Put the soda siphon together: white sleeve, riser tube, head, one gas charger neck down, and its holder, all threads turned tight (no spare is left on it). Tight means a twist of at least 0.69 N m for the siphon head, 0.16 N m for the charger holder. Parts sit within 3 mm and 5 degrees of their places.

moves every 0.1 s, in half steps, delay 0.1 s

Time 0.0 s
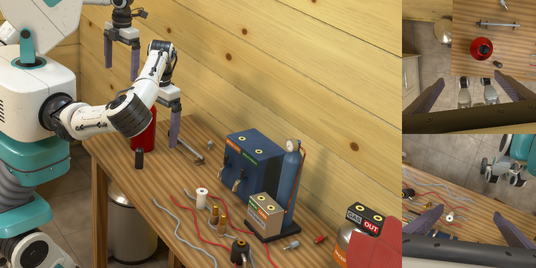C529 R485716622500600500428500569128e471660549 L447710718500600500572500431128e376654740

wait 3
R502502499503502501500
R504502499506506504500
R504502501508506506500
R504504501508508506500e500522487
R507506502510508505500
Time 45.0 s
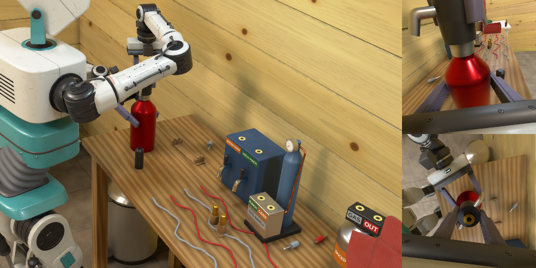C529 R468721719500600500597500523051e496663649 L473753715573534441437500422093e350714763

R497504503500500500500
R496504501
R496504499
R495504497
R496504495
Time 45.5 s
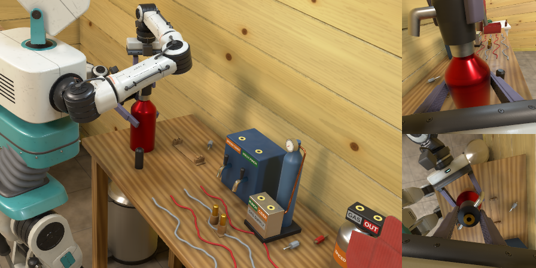C529 R468721719500600500597500523051e495662650 L473753715573534441437500422093e350714763

R498504494
R503504495
R505504496
R506504498
R506504500
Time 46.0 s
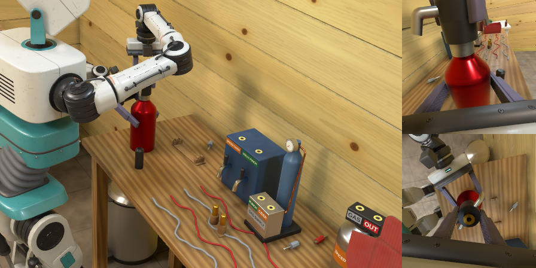C529 R468721718500600501597500523051e496663649 L473753715573534441437500422093e350714763

R505504503
R504504505
R502504506
R500504506
R497504505
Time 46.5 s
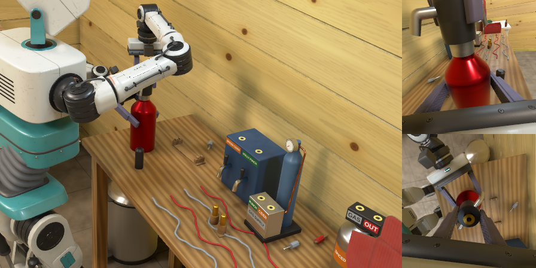C529 R468721719499600500597501523051e496663649 L473753715573534441437500422093e350714763

R497504503
R498504501
hold
R499500498
hold
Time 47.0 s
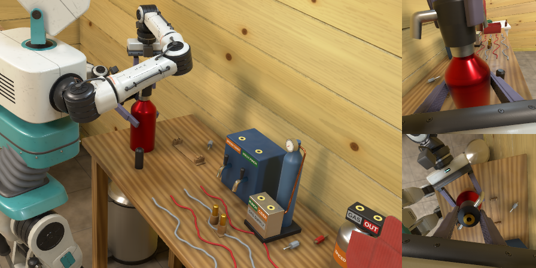C529 R468722719500600500597500523051e496663649 L473753715573534441437500422093e350714763

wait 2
R500502500
R500506500
R500510500
R500510500
R500510500
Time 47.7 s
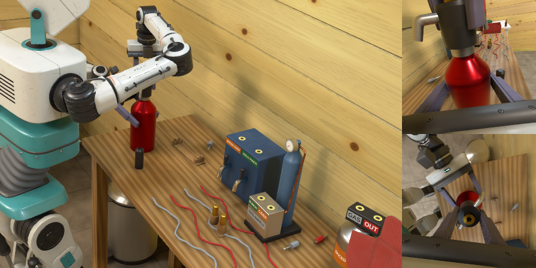C529 R468723719500600500597500523051e496664649 L473753715573534441437500422093e350714763

R500508500
hold
R500498500
hold
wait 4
R500500500500528500500
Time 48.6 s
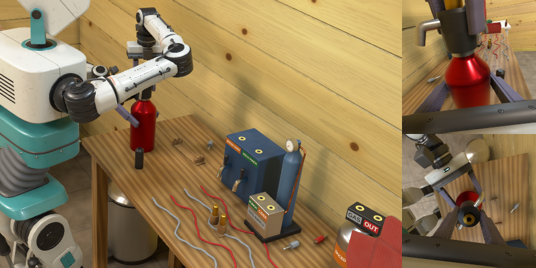C529 R468724719500600500597500523051e496664649 L473753715573534441437500422093e350714763

R500500500500560500500
R500500500500586500500e497490499
R500500500500602500500
R500500500500612500500e496484499
R500500500500614500500
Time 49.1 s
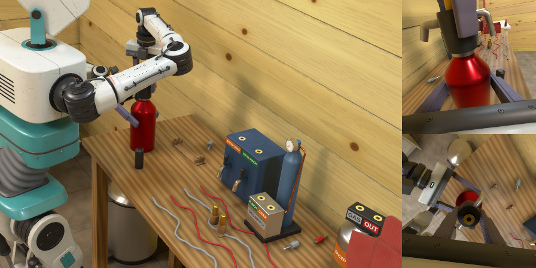C529 R468724719500600500594500465051e496663649 L473753715573534441437500423093e350714763

R500500500500612500500e495482497
R500500500500612500500
R501500502500612500500e494482496
R501500502500614500500
R500500500500614500500
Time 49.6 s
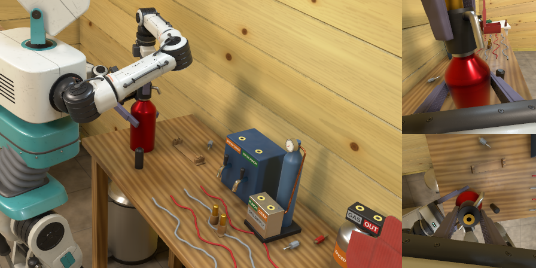C529 R468724719500600500516500401051e495658649 L473753715573534441437500423093e350714763

R500500500502612499500e494480496
R500500500502612499500
R501500502500614500500e491478499
R501500502502614499500
R500500500502612499500e489478499
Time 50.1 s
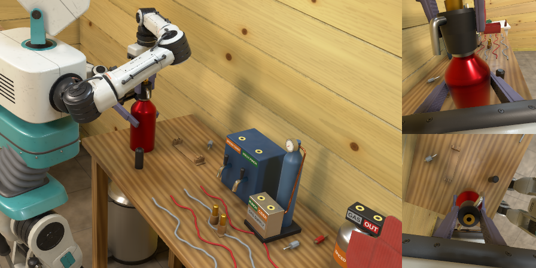C529 R468724719500600500422500437051e493654648 L473753715573534440437500423093e350714763

R501500502502612499500
R501500502502614499500e487476498
R501500502502614499500
R501500502499612498500e483474499
R501500502500612500500
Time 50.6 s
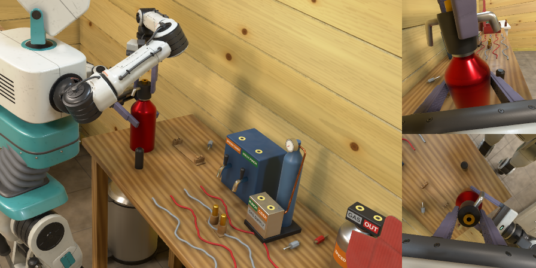C529 R468725719500600500407500537051e490648648 L473753715573534441437500423093e350714763

R500500500499614498500e483474499
R500500500499614498500
R500500500500612500500e477472501
R500500500500612500500
R500500500499612498500
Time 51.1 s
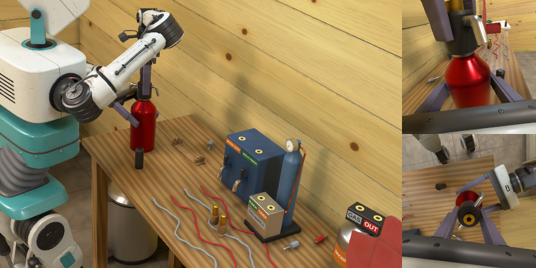C529 R468725719499600500486500599051e485641647 L473753715573534441437500422093e350714763

R500500500500612500500e488488502
R500500500500610500500
R500498500500590500500
R500498500500564500500
R500498500500536500500
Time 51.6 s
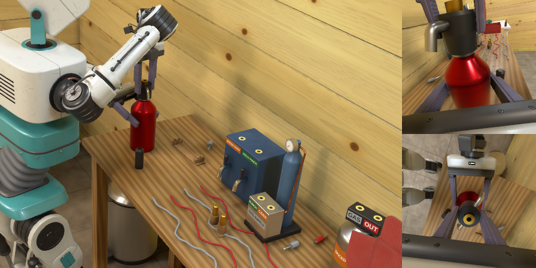C529 R468725719500600500578500563051e480636648 L473753715573534441437500423093e350714763

hold
hold
R500500500500500500516
hold
hold
hold
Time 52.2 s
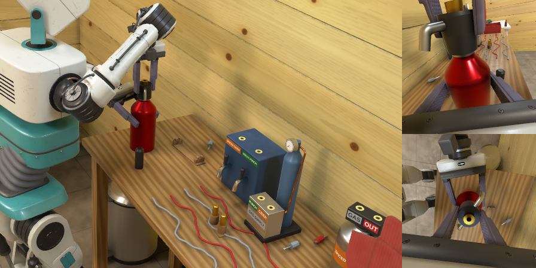C529 R468725719500600500584500555055e480636648 L473753715573534441437500422093e350714763

hold
hold
R500496500
R500482500498496501500
R500466500500490500500
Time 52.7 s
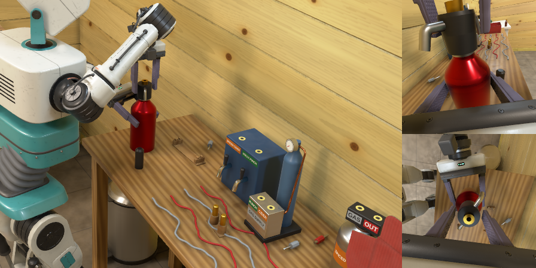C529 R468723719500600500583500555067e480636648 L473753715573534441437500422093e350714763

R500462500500478500500
R502468499500460500500e501496496
R500484500500430500500e510508497
R500494500500402500500e519520500
R499500498498390501500
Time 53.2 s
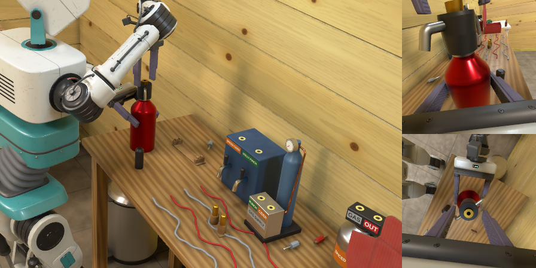C529 R468717719500600500554500584067e481636646 L473753715573534441437500422093e350714763

R500500500500388500500e522526503
R500502500500386500500
R500502500500386500500e518524503
R500502500500388500500
R500500500500388500500
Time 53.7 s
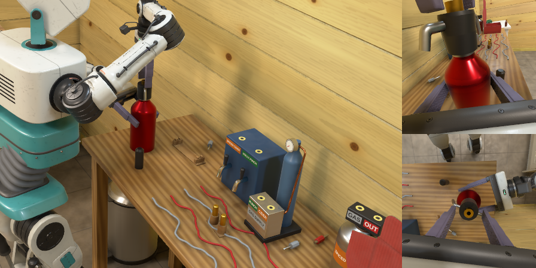C529 R468717719500600500444500583067e488644647 L473753715573534441437500422093e350714763

R500500500500386500500e514522504
R500500500500386500500
R500500500499388498500e509518503
R500500500500388500500
R500500500500386500500e509518501
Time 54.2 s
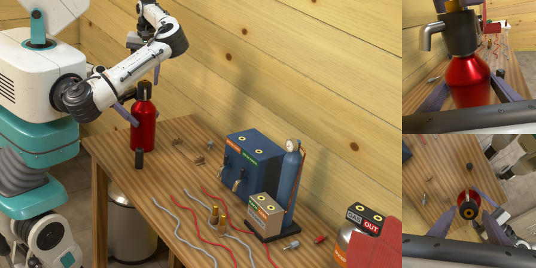C529 R468717719500600500400500491067e491650648 L473753715573534441437500422093e350714763

R502500499500386500500
R500500500500388500500
R500500500500388500500e506518504
R500500500500388500500
R500500500500386500500e505514503
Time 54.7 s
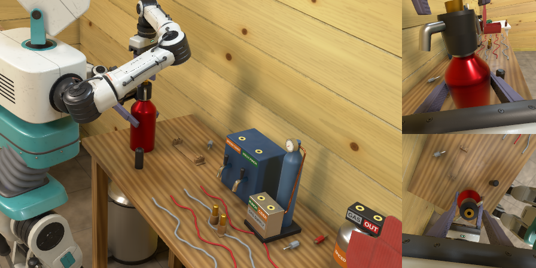C529 R468717719500600500450500414067e493655648 L473753715573534441437500422093e350714763

R500502500500386500500
R500500500502388499500
R500500500500388500500e504514501
R500500500500386500500
R498500501500386500500
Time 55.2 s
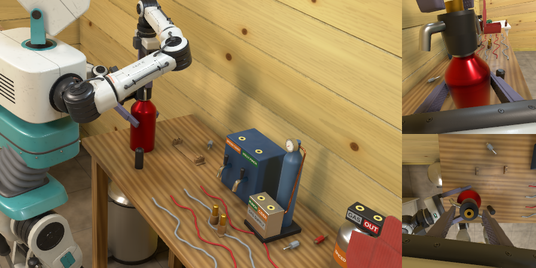C529 R468717719500600500560500420067e495660649 L473753715573534441437500422093e350714763

R500500500500388500500e503510501
R500500500500388500500
R500504500500390500500
R500526500500414500500
R500546500500442500500e508526499
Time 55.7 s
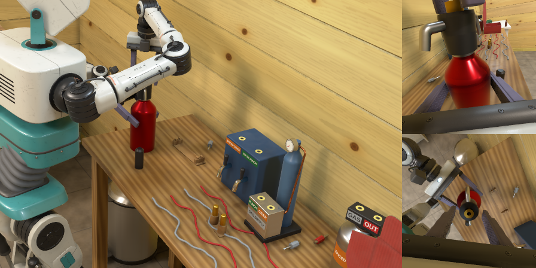C529 R468719719500600500600500505067e496665651 L473753715573534441437500422093e350714763

R500540500500466500500e506516498
R500522500500480500469
hold
R500502500
hold
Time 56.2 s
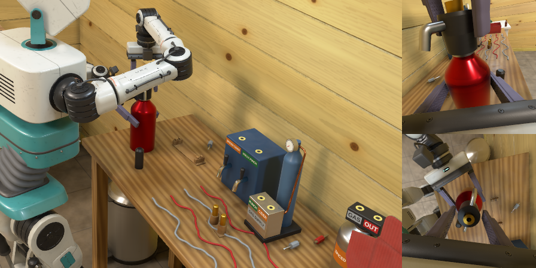C529 R468725719500600500597500522067e496668650 L473753715573534441437500422093e350714763

hold
hold
R500500500500504500500
R500500500500528500500
R500500500500556500500
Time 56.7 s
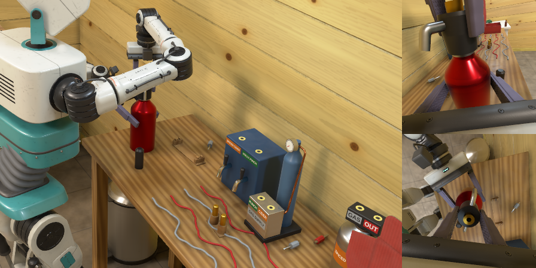C529 R468725719500600500599500514051e496668650 L473753715573534441437500423093e350714763

R500500500502584499500e501490496
R500500500502604499500
R500500500500612500500e499486496
R500500500500612500500
R500500500500612500500
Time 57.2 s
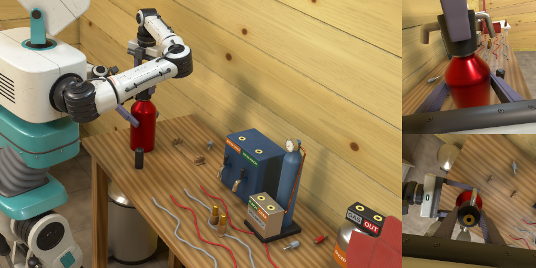C529 R468725719500600500571500430051e496665650 L473753715573534440437500423093e350714763

R500500500500614500500e497486497
R500500500500614500500
R498500501499612498500
R498500501499612498500e495482497
R500500500500614500500
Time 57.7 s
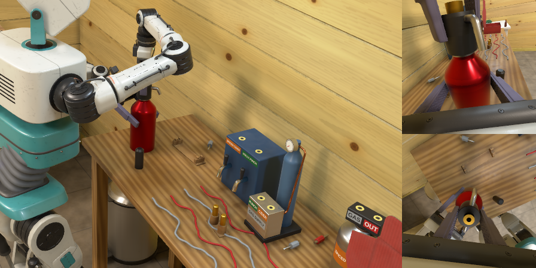C529 R468725719500600500474500403051e495661649 L473753715573534440437500423093e350714763

R500500500500614500500e493478498
R500500500500612500500
R498500501499612498500
R501500502500614500500e492484502
R501500502500614500500
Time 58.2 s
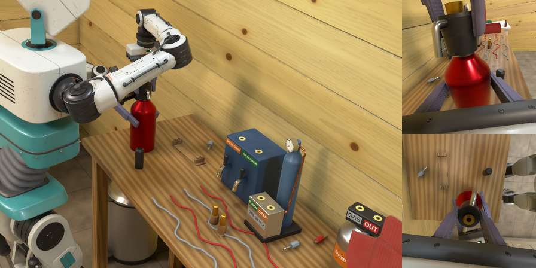C529 R468725719500600500406500465051e494658648 L473753715573534440437500423093e350714763

R500500500500612500500e491480499
R500500500500612500500
R500500500500614500500e489478499
R501500502500614500500
R501500502500612500500e487478500
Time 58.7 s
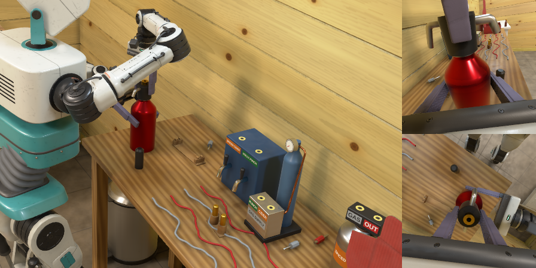C529 R468725719500600500423500564051e492652648 L473753715573534441437500423093e350714763

R501500502500612500500
R500500500500614500500e487476498
R500500500500614500500
R500500500500612500500e485476499
R500500500500612500500
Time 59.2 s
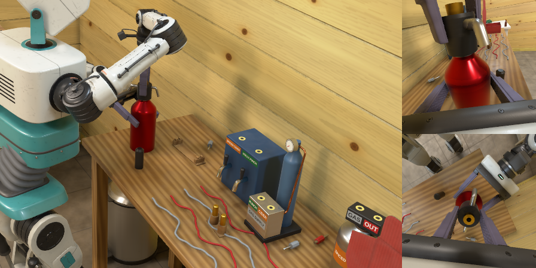C529 R468725719500600500527500596051e488645648 L473753715573534441437500423093e350714763

R500500500500610500500e481474500
R500500500500590500500
R500500500500564500500
R500500500500534500500
R500500500500512500500
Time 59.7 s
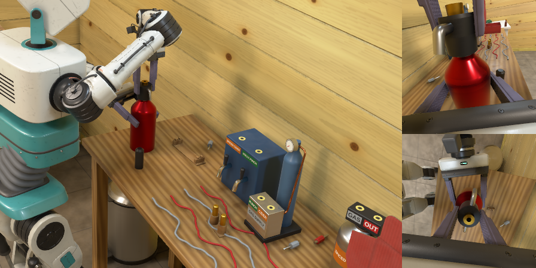C529 R468726719500600500583500556051e485641648 L473753715573534441437500423093e350714763

hold
hold
R500500500500500500517
hold
hold
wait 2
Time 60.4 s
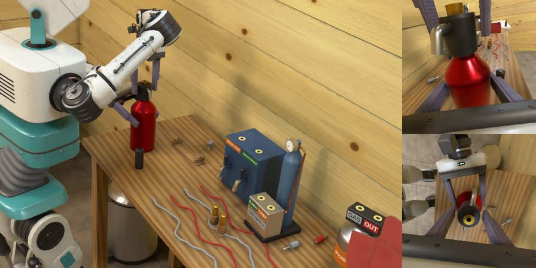C529 R468726719500600500584500555068e484641648 L473753715573534441437500422093e350714763

hold
R500490500500498500500
R500472500500494500500
R500462500500484500500
R500464500500472500500e498492492
R500476500500446500500e503500495
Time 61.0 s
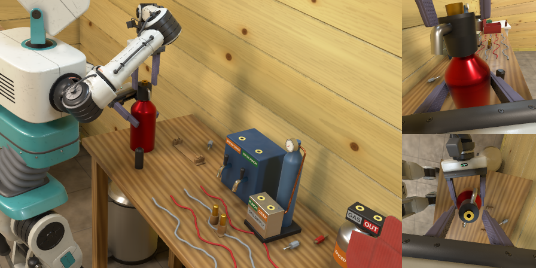C529 R468719719500600500577500564068e484639647 L473753715573534441437500422093e350714763

R502490499500414500500e512514498
R502500499500394500500e519524500
R500502500500388500500
R498500501500388500500e516524503
R500500500498388501500
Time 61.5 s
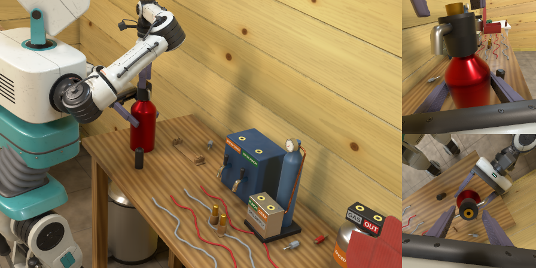C529 R468718719500600500493500600068e488645647 L473753715573534441437500422093e350714763

R500500500498386501500e512522504
R502500499500386500500
R499500498500386500500
R500502500500388500500e509520503
R501502502500388500500
